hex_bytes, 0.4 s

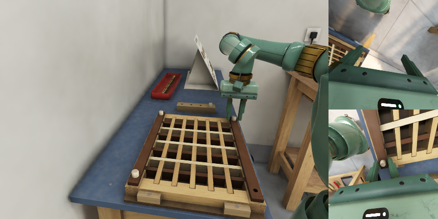R 242 312 624, 0 100 0, -99 0 17, 28. L 354 140 209, 0 100 0, 18 0 -98, 110. Base. Camera 361, 0 42 91, 100 0 0

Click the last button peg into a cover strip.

7F77F27A2800800800BF6800800800800800800000800800800
